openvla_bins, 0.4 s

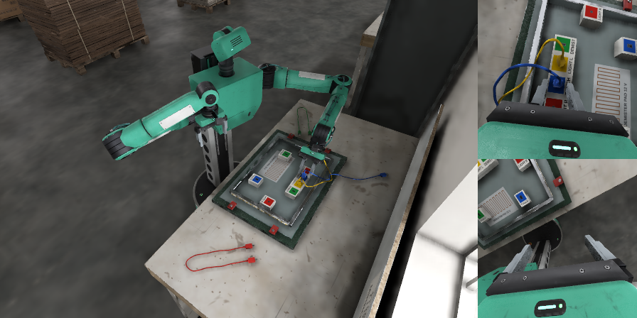R -108 -92 1140, 3 69 72, -79 45 -41, 110. L 317 68 1313, -31 91 27, -82 -40 41, 38. Base. Camera 1053, -3 -69 -72

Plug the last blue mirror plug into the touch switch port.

128 128 128 128 128 128 255 148 94 115 137 136 127 88 128 128 128
